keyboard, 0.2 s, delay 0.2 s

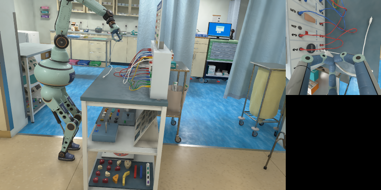R -186 187 1933, 48 81 -34, -65 59 48, 2, tips 0 -7 130, 9 3 134, -10 2 133. Base. Camera 1336, 2 33 94, 100 -7 0

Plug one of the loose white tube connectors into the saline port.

> d38 f5 w24 q9 x2
